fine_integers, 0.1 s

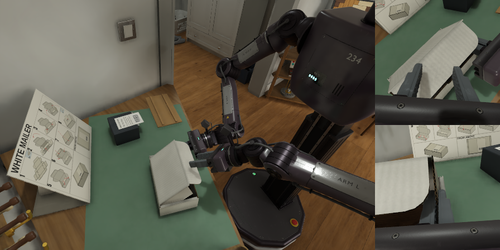R 562 -180 867, 95 -20 -23, -21 -98 -4, 3. L 536 -54 947, 55 -58 -60, -82 -48 -29, 46. Base. Camera 790 290 1529, -36 -61 -70, -89 46 6
56235,-17995,86654,23647,-2868,18882,261,53564,-5450,94709,21940,-14783,12987,4566,0,0,0

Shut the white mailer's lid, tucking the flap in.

56296,-18001,86517,23741,-2841,18854,415,54477,-7063,95408,21067,-16581,11624,4567,-1,-6,1
